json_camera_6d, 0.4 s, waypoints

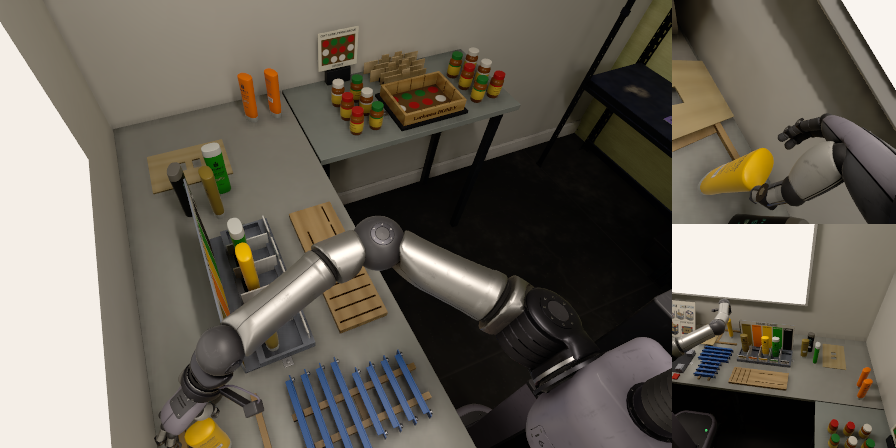R -238 344 697, -1 60 80, -79 48 -37, 58, tips 12 4 105, 19 75 106, 5 75 106, -8 34 55. Base. Camera 955, 1 -60 -80
{"arm": {"position": [-0.238, 0.344, 0.697], "rotation": [0.608, 0.638, -0.473, -0.794, 0.480, -0.374], "gripper": 0.058, "thumb": [0.012, 0.004, 0.105], "index": [0.019, 0.075, 0.106], "middle": [0.005, 0.075, 0.106], "ring": [-0.008, 0.034, 0.055]}, "base": [0.000, 0.000, 0.000]}

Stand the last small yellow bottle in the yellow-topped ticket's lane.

{"arm": {"position": [-0.240, 0.372, 0.731], "rotation": [0.624, 0.631, -0.461, -0.781, 0.495, -0.379], "gripper": 0.064, "thumb": [0.013, 0.001, 0.105], "index": [0.019, 0.078, 0.106], "middle": [0.005, 0.078, 0.106], "ring": [-0.008, 0.034, 0.055]}, "base": [0.000, 0.000, 0.000]}
